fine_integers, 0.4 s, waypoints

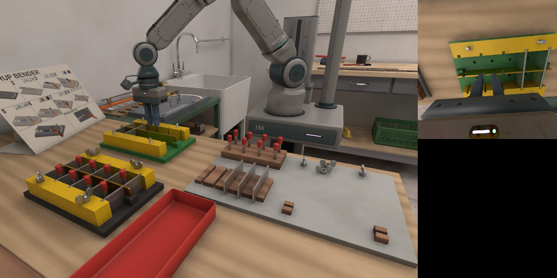R 444 -368 100, 0 -1 -100, -1 -100 1, 18. Base. Camera 1043 167 371, -81 -43 -40, -46 89 -3
44427,-36786,10030,31359,-125,12,1825,0,0,0

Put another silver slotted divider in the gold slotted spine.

48130,-22343,10429,31391,-128,-8,1825,2,0,0
